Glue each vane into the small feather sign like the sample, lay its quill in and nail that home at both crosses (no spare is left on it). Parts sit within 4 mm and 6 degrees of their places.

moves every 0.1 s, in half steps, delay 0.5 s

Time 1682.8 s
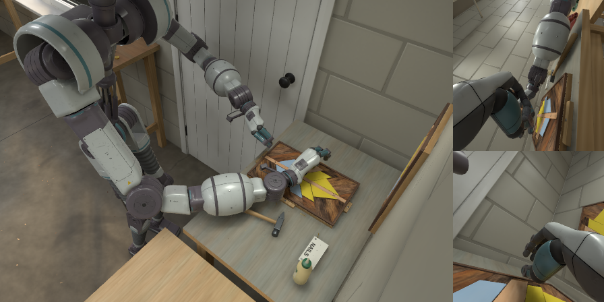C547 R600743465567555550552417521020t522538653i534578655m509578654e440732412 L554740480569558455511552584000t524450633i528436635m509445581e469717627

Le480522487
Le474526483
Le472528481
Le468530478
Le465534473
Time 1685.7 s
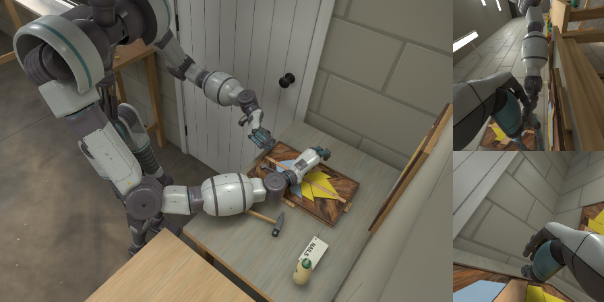C547 R599743465567555550552417521020t522538653i534578655m509578654e440733412 L555741478570533437551539577000t524450633i528436635m509445581e452736609

L507512494501514483500
L507508494500510485500
hold
L502502499501502498500
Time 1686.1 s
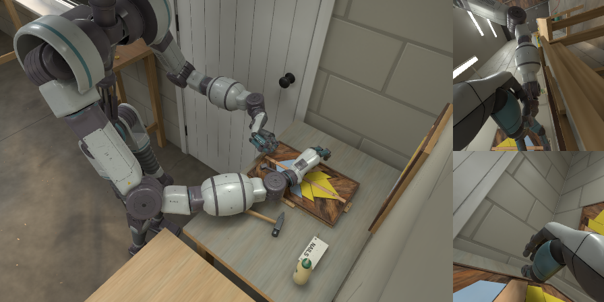C547 R600743465567555550552417521020t522538653i534578655m509578654e440732412 L556743475564519426569526567000t524450633i528436635m509445581e455740601

L500500500
hold
hold
L499502498498492501500e487502504
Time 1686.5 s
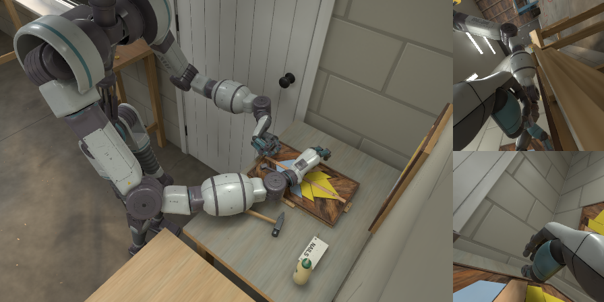C547 R600743465567555550552417521020t522538653i534578655m509578654e440733412 L558745474559512420578517560000t524450633i528436635m509445581e458741598

L499504496498482501500
L498506494496472499500
L498508494496466499500
L498508494496464499500
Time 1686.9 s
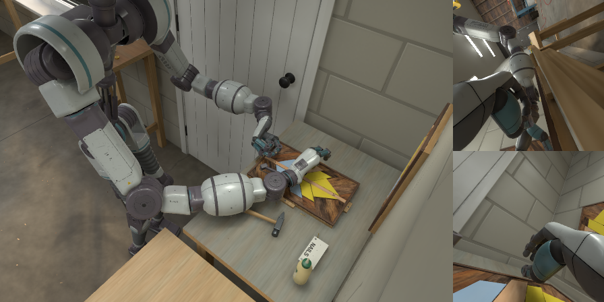C547 R600743465567555550552417521020t522538653i534578655m509578654e440733412 L558745474559512420578516560000t524450633i528436635m509445581e459741598

L498508494494464500500
L499508496494468500500
L499506496496474499500
L499508498498484499500
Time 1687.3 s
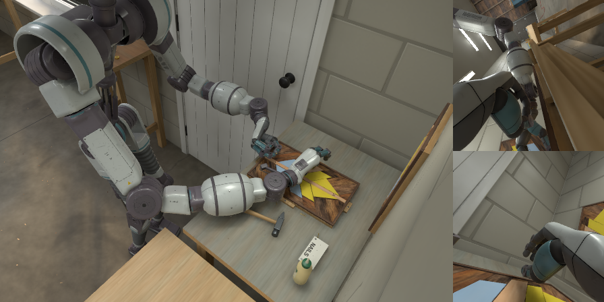C547 R600743465567555550552417521020t522538653i534578655m509578654e440733412 L558746473570510429569517571000t524450633i528436635m509445581e449744596

L499512498499492498500
L502516499
L502516499e498502494
L502512499
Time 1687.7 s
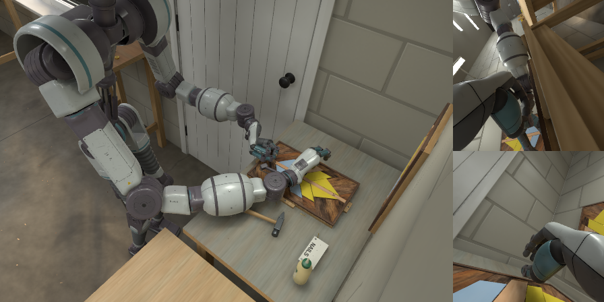C547 R599743465567555550552417521020t522538653i534578655m509578654e440733412 L559747473585508448550520584000t524450633i528436635m509445581e436748590

hold
hold
hold
R502502512500490500500
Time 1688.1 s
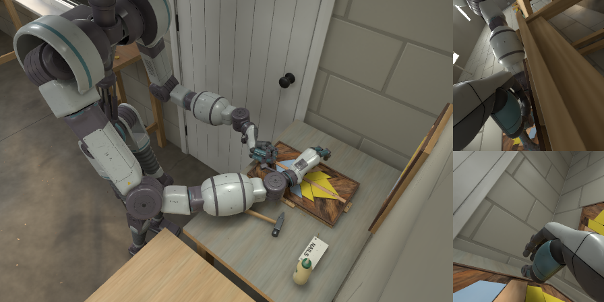C547 R600743465567555550552417521020t522538653i534578655m509578654e440733412 L559750473588507452546520587000t524450633i528436635m509445581e434749587

R504502528500480500500
R508502539500470500500
R507504544500466500500
R507502538500470500500
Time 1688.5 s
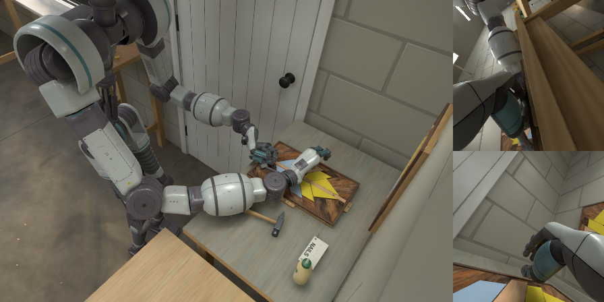C547 R600743465567555550552417521020t522538653i534578655m509578654e440733412 L559751473588507452546520587000t524450633i528436635m509445581e434749587

R505502530498478501500
R500500527499478502500
R495502531501476502500e542470506
R495502539500470500500
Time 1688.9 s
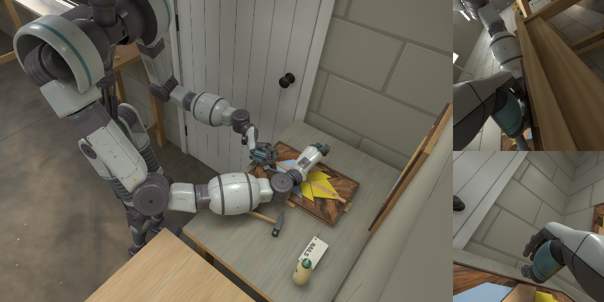C547 R600743473556554562547417530020t522538653i534578655m509578654e449729415 L559751473588507452546520587000t524450633i528436635m509445581e434749587

R495504545500466500500
R497502538500470500500
R496502528499478502500
R496500516
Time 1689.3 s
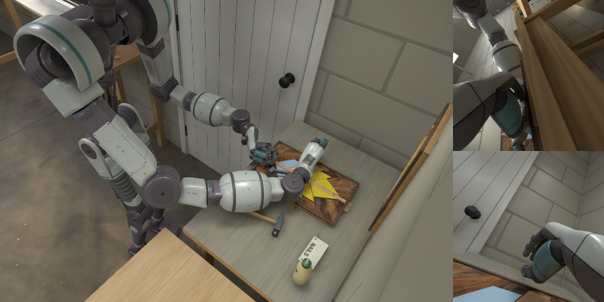C547 R599743480544555571541417538020t522538653i534578655m509578654e458723417 L559751473588507452546520587000t524450633i528436635m509445581e434749587

hold
hold
hold
hold
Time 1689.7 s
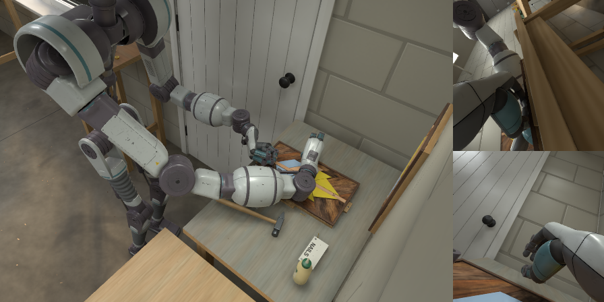C547 R598744489529554579532417546020t522538653i534578655m509578654e469715423 L559751473588507452546520587000t524450633i528436635m509445581e434749587

hold
L500504500
L498506501
L498506501
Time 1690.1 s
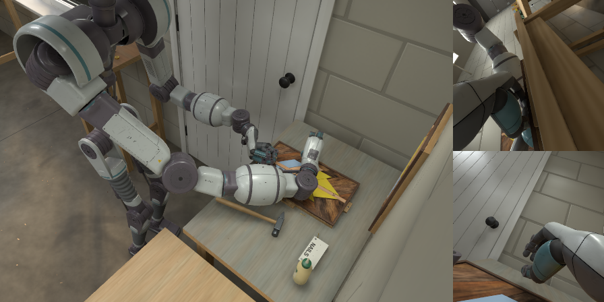C547 R597744489528555579532417546020t522538653i534578655m509578654e469714424 L559751473588507452546520587000t524450633i528436635m509445581e434749587

L500504500
L500504500
L500504500
L500504500
